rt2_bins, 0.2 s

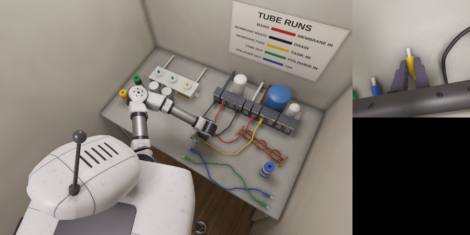R 579 -119 840, 21 36 -91, 86 -51 -1, 13. Base. Camera 105 -271 1993, 43 22 -87, 20 -97 -15

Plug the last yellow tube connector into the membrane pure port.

0 133 121 146 129 129 109 255 128 128 128
